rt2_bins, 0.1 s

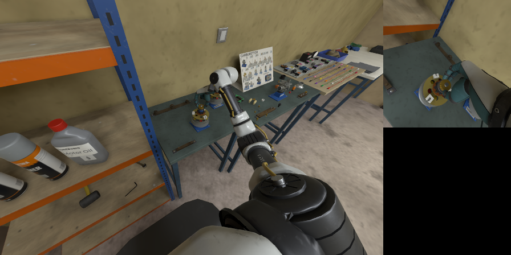R 543 -405 159, -3 7 -100, 93 36 -1, 24, tips 7 28 123, 25 66 124, 6 68 126, -10 40 62, -21 40 56. Base. Head -31 46. Camera 74 -46 611, 57 -36 -73, -52 -85 1

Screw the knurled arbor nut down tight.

0 128 128 128 129 128 106 237 129 128 128 128 128 128 128 128 128 128 128 127 129 129 128 128 128 128 128 128
